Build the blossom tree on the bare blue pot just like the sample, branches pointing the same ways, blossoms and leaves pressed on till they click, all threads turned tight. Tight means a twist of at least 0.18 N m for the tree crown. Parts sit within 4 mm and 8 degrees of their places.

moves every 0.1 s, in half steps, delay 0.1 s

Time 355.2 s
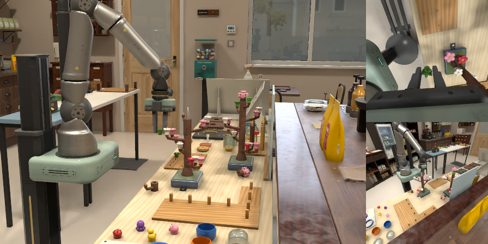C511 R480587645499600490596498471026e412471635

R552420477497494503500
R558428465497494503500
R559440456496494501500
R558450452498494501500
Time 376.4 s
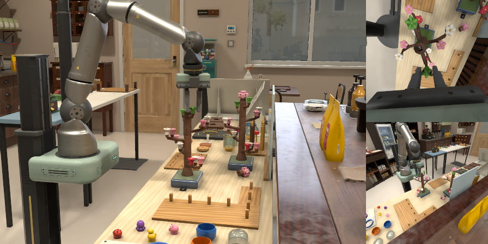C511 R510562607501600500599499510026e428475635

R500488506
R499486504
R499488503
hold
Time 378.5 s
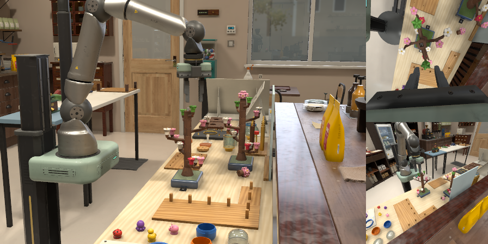C511 R510553605501600500597499522035e427474634

R513524475499460496500
R517526476499462496500
R519530475499462496500
R521534474499462498500
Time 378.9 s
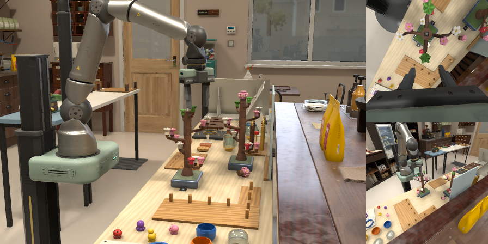C511 R514558600504600500587496550055e431475633

R524536476499462498500
R530540476497462499500
R536544474497462499500
R543548476496462499500
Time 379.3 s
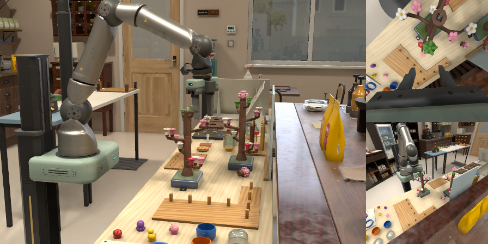C511 R519566595505600501568496573055e439478632

R548550480496462499500
R553552489495462497500
R559552494493462498500
R563548505494462496500
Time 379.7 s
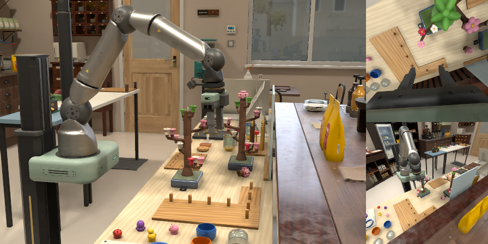C511 R530577590506600499544498590055e452485629

R564548515496464495500
R561544527496464495500
R560542537498462492500
R559540546499462492500
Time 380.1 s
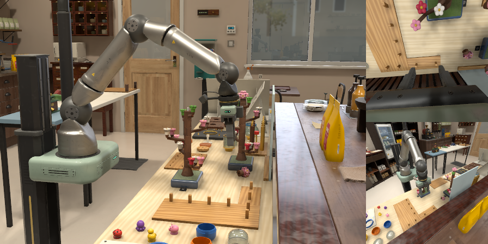C511 R544588593509600498517501599055e462492627

R555540554501462491500
R550540566501462491500e529524512
R546540578501464491500
R537542591503466491500
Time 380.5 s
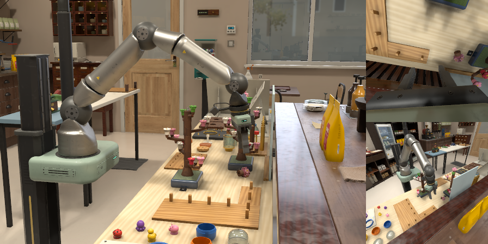C511 R556597605515599502488500599055e469499628

R527546596503470491500
R515544600503474491500
R508544596503478491500
R500538573503486495500
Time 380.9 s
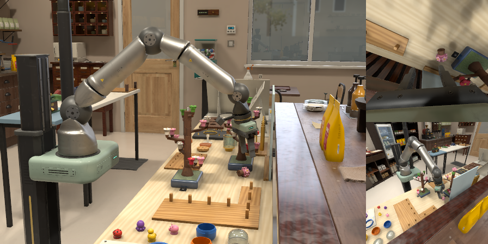C511 R562606627520598508465500594055e473502632

R498528547501492497500
R497516522
R498506507
hold
